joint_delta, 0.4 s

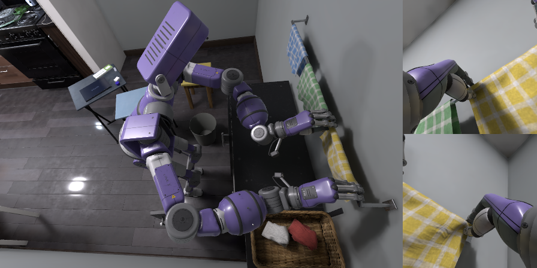R joints 123 70 -109 93 -61 -48 149, 683 -381 1165, 99 0 -17, 17 0 99, 10, tips 14 30 126, 20 54 127, 4 55 127, -13 54 122. L joints 111 -9 -94 66 -35 -79 102, 685 -170 1161, 98 -1 -18, -18 0 -98, 9, tips 15 -35 125, 22 -59 127, 4 -59 127, -12 -59 121. Torso joints 404. Base. Camera 349 -537 1750, -14 52 -84, 99 3 -15

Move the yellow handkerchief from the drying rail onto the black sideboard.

R500517500523503499489490t503526492i500485494m500492496r501497498 L500506502528500483487491t502479492i498514495m501510495r501502499
